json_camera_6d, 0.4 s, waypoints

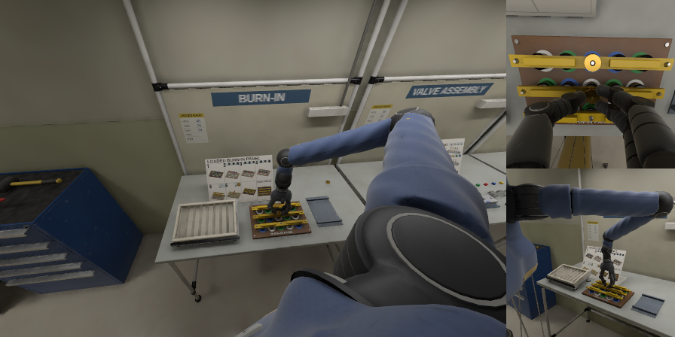R 147 244 965, 1 77 63, 100 -5 5, 16, tips 0 -20 177, 15 18 178, -15 19 178. Base. Camera 887, 0 -77 -64
{"arm": {"position": [0.147, 0.244, 0.965], "rotation": [-0.068, -0.631, 0.772, 0.998, -0.051, 0.046], "gripper": 0.016, "thumb": [0.000, -0.020, 0.177], "index": [0.015, 0.018, 0.178], "middle": [-0.015, 0.019, 0.178]}, "base": [0.000, 0.000, 0.000]}

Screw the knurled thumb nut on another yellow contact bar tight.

{"arm": {"position": [0.148, 0.245, 0.967], "rotation": [0.654, -0.481, 0.584, 0.756, 0.406, -0.513], "gripper": 0.015, "thumb": [0.000, -0.020, 0.177], "index": [0.015, 0.018, 0.178], "middle": [-0.015, 0.017, 0.178]}, "base": [0.000, 0.000, 0.000]}
